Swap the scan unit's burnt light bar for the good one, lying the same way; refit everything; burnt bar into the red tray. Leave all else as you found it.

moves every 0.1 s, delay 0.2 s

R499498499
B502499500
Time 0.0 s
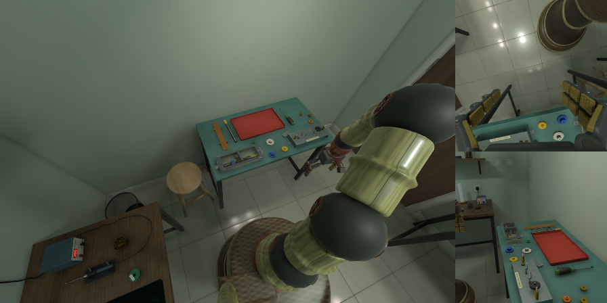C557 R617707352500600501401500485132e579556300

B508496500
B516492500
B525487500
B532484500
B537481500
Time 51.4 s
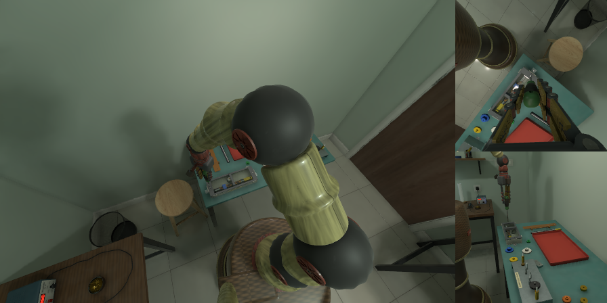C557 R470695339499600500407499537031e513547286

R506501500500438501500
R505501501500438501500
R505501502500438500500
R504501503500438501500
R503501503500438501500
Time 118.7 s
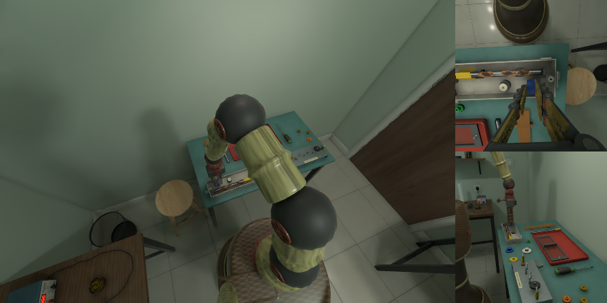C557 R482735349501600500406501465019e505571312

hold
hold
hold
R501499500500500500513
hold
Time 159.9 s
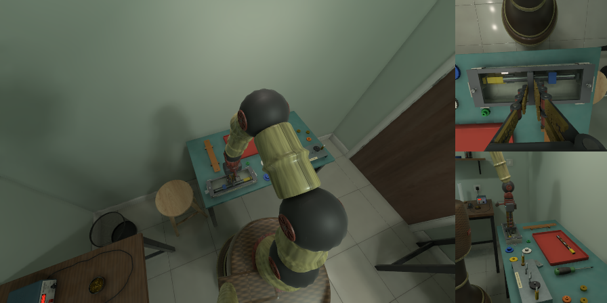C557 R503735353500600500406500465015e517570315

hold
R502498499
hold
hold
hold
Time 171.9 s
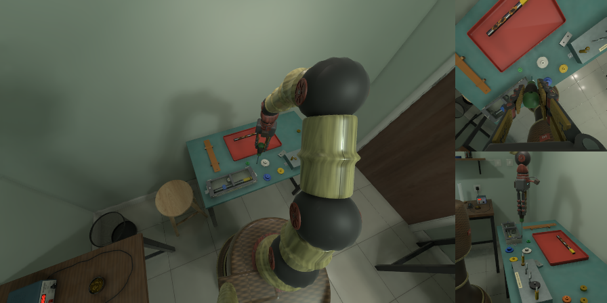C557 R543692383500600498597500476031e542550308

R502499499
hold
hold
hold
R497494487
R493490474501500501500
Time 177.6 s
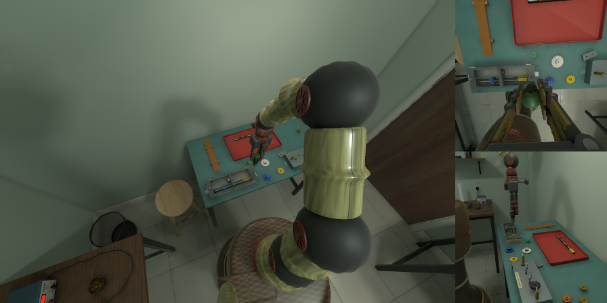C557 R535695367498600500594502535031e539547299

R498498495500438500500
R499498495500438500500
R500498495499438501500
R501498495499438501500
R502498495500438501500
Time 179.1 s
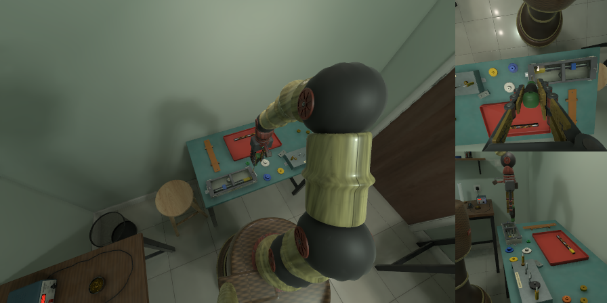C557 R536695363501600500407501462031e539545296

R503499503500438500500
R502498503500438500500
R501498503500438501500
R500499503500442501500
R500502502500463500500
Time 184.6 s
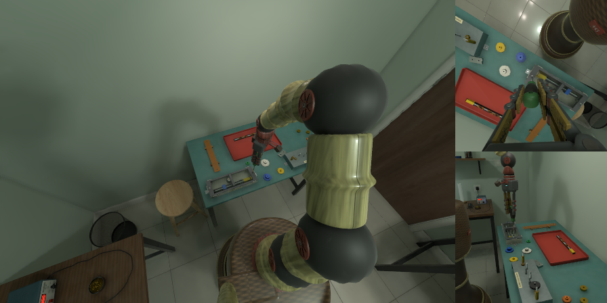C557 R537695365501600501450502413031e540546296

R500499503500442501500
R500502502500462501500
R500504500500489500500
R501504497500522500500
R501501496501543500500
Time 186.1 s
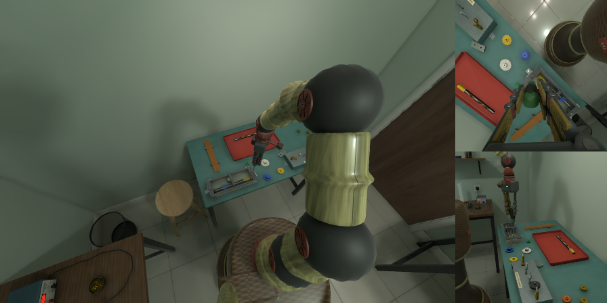C557 R537696365502600501452502412031e539547298

R497501498501563501500
R497501498501563501500
R496501499501563500500
R496501500501563500500
R497501501502563500500
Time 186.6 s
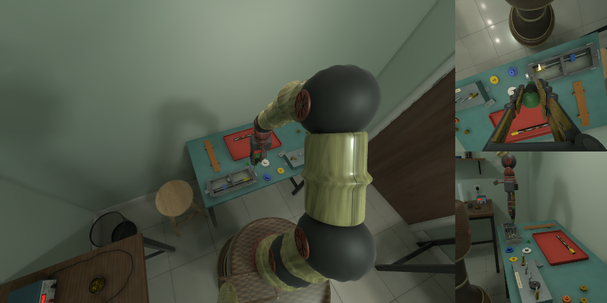C557 R535696364502600499400502503031e539547298

R498501502502564500500
R498501503502564500500
R499501503501563500500
R500501503502563500500
R501501503502563500500
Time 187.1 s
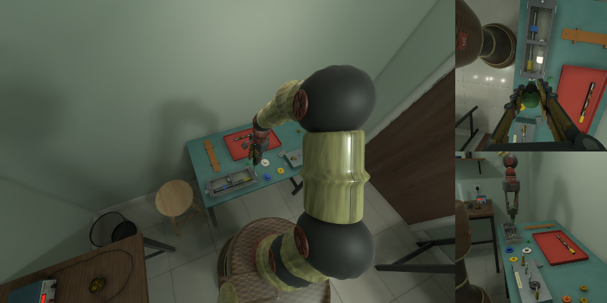C557 R533696365500600498458502591031e538548299

R502501503502563500500
R503501503501563500500
R504501503501563500500
R504500502501559500500
R503498500501539500500
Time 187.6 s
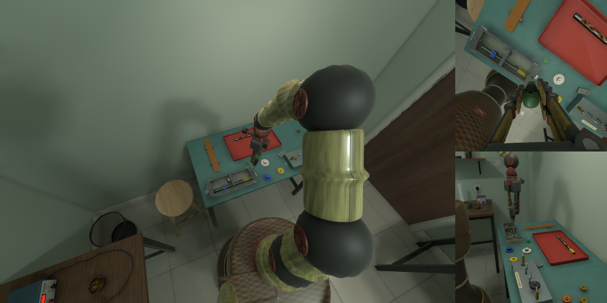C557 R534696367499600499562502578031e539548300

R501495499501512500500
R499494498501479500500
R498495497501454500500
R498498495500441500500
R498498495499438500500
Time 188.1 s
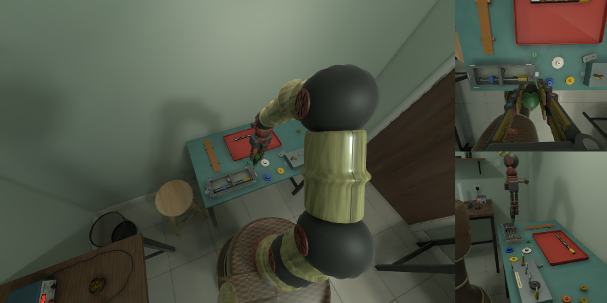C557 R534695367498600500589502545031e539547298

R499498495499438500500
R500498495499438501500
R501498494499438501500
R502498495500438501500
R503498495500438500500
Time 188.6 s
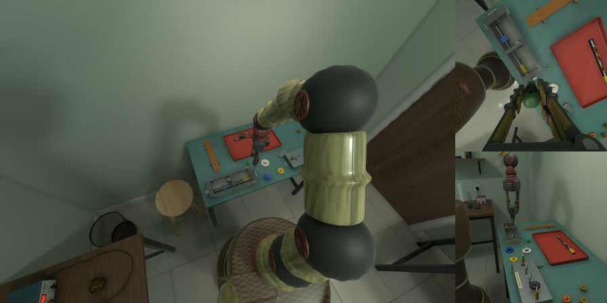C557 R533695365499600499503501600031e538547297

R504499495500438500500
R505499496500438500500
R505499497499438500500
R505498499499438500500
R505498500500438500500
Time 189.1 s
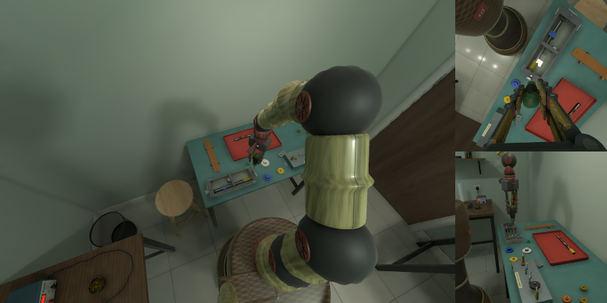C557 R534695364501600499412501547031e539547296

R505498500500438501500
R505498500500438501500
R505498502500438500500
R504499503500438500500
R502499504500438500500
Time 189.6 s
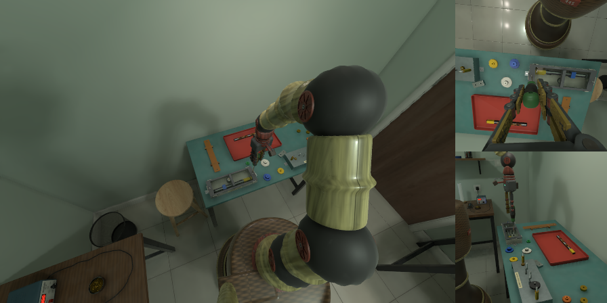C557 R536695364501600500418501443031e539546296

R501498504500438500500
R501498504500438500500
R500499503500442500500
R500502501500462501500
R500504499500489501500
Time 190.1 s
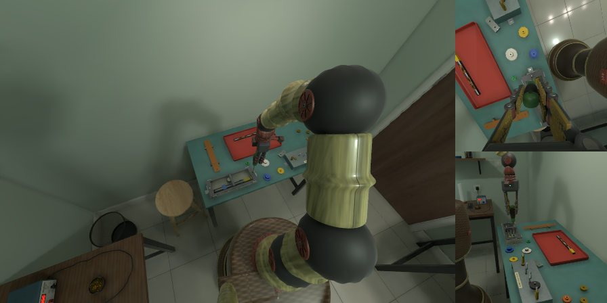C557 R537695366501600502514501401031e540547297

R501503497500522500500
R501501496501543500500
R501501496501535500500
R501501498500516501500
hold
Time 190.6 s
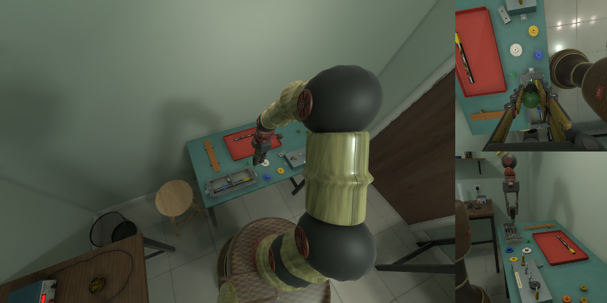C557 R537696366501600502517501401031e540547298

hold
R500501497501525500500
R499501495501549500500
R499501494501562500500
R498501495501563500500
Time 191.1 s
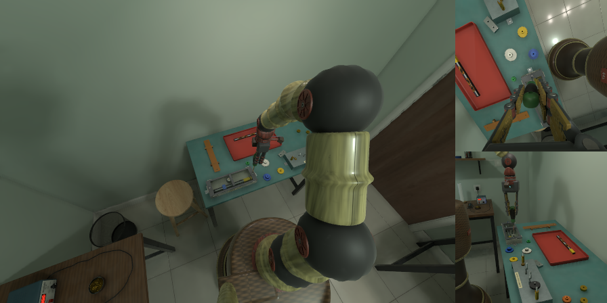C557 R537696366501600501492501400031e540547298

R498501496501563501500
R497501497501563501500
R496501497501563501500
R496501498501563500500
R496501499502563500500
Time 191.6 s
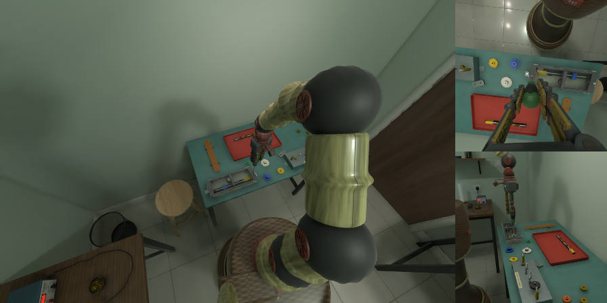C557 R536696364502600500408502460031e539547297

R496501500502563501500
R497501501502564501500
R498501502501564501500
R498501503501563500500
R499501503501563500500
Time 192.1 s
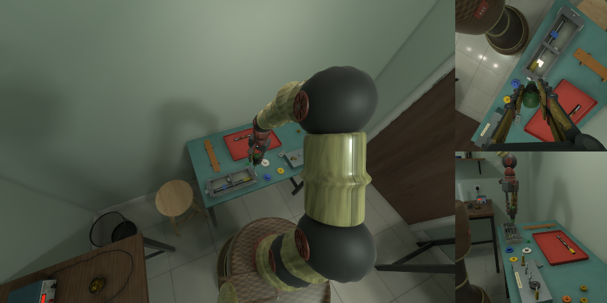C557 R534696364501600498423502564031e538548298

R500501503502563500500
R501501503502563500500
R502501503501563500500
R503501503501563500500
R504501503501564500500
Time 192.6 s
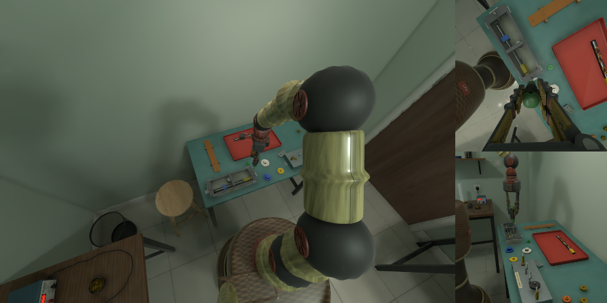C557 R533696366499600498522502597031e538548299

R504500502501560499500
R503497500501539499500
R501494499501512500500
R499494498501479500500
R498496497500453500500
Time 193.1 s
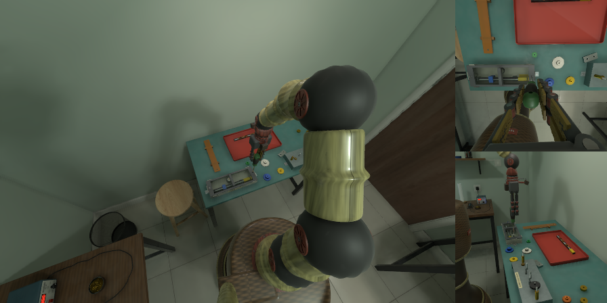C557 R534696368498600500593502535031e539548299

R497498495500441500500
R498498496499438501500
R499498495499438501500
R501498495500438500500
R502499494500438500500
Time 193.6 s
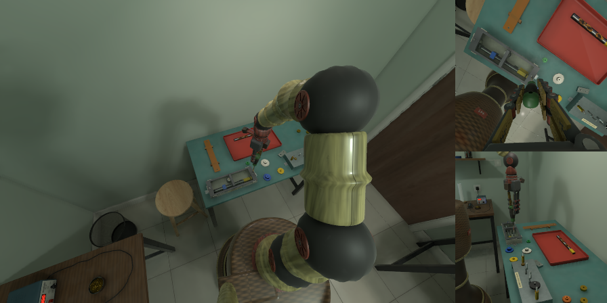C557 R533695366499600499545501589031e539547298

R502498494500438500500
R503498495499438501500
R504498496499438501500
R505499497500438500500
R505499498500438500500
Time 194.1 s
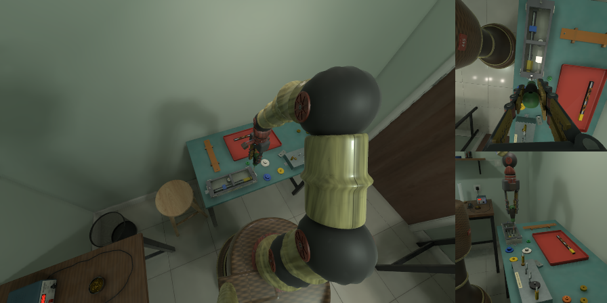C557 R534695364500600499441501580031e538547297

R505498498500438500500
R505498499500438500500
R505498500500438500500
R505498501500438500500
R504498502500438500500
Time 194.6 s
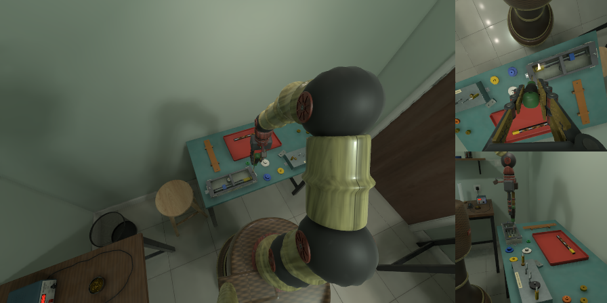C557 R536695363501600500401501483031e539547296

R503499503500438500500
R502499503500438500500
R502498504500438500500
R501498504500438501500
R500499503499442501500
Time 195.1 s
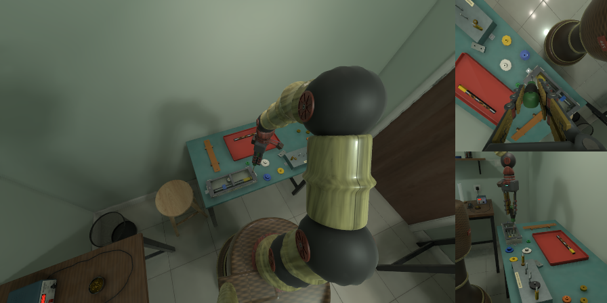C557 R537695365501600502470502405031e540547296

R500502501500462500500
R500505499500489500500
R501503497501522500500
R501501496501543500500
R501501497500535500500
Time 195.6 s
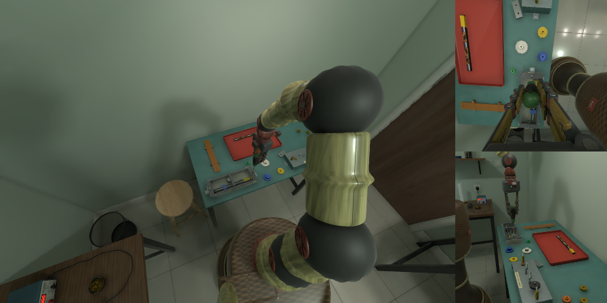C557 R537696366500600502544501410031e540547298

R501501498500516501500
R501501499
hold
R500501498501504500500
R500501497501525500500
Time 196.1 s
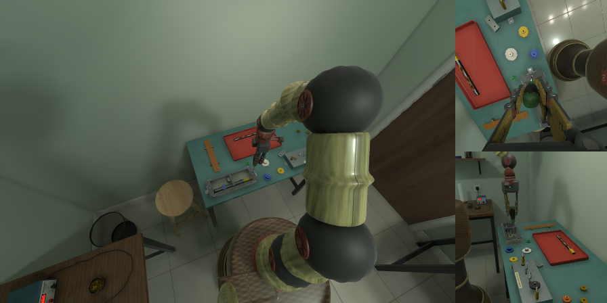C557 R537696366500600501504501400031e540547298

R499501496501547500500
R499501495501560500500
R498501495501563500500
R498501496501563501500
R497501497501563501500
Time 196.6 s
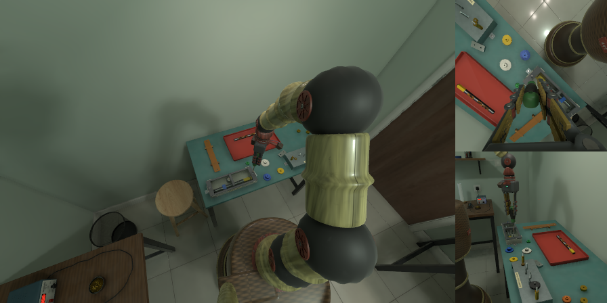C557 R537696365502600501452502412031e539547297

R497501498501563501500
R496501498501563501500
R496501499502563500500
R496501500502563500500
R497501502501563501500
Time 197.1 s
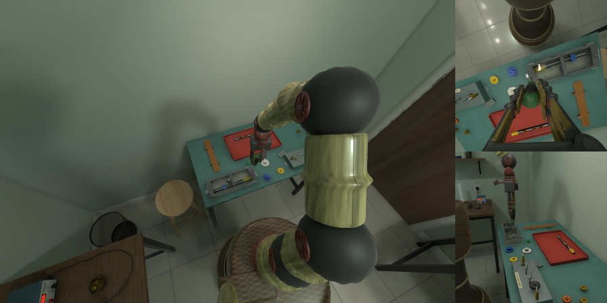C557 R535696364502600499400502503031e539548297

R498501503501563501500
R498501503502563500500
R499501503502563500500
R500501503502563500500
R501501504502564500500
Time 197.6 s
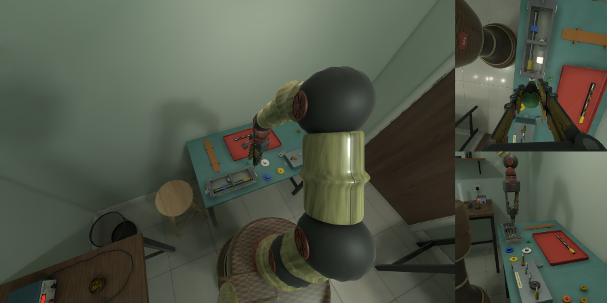C557 R533696365500600497458502591031e538548298

R502501503501564500500
R503501503501563500500
R504501502501563500500
R504500502501559499500
R503498500501539499500
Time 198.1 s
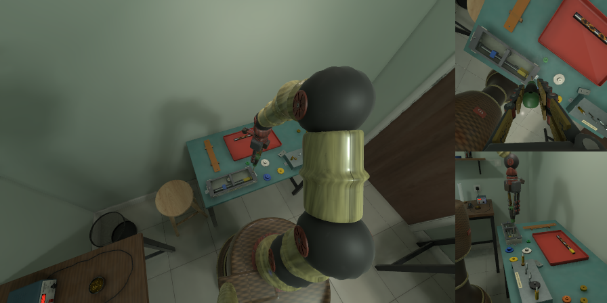C557 R534696367498600499562502578031e539549299

R501495499501512500500
R499494498501479500500
R498495497500454500500
R498497496499441500500
R498498496499438501500
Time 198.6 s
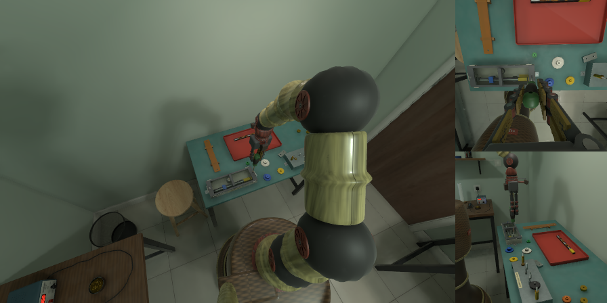C557 R534696367498600501589501545031e539548298

R499498495499438501500
R500499494500438501500
R501498494500438500500
R502498495500438500500
R503498496500438500500
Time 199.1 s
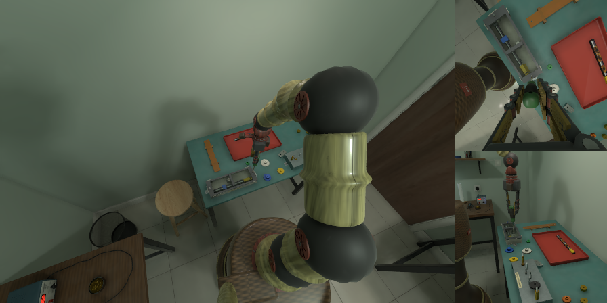C557 R533695365499600499503501600031e539548297

R504499496499438501500
R505498497499438500500
R505498498500438500500
R505498498500438500500
R505499498500438501500
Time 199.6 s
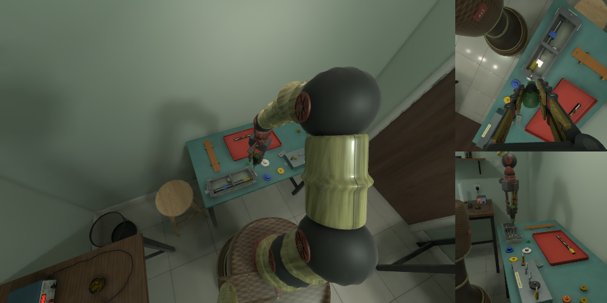C557 R534695364501600498412501548031e539547296

R505499500500438501500
R505498502500438500500
R505498503500438500500
R503498503500438500500
R502499503500438500500
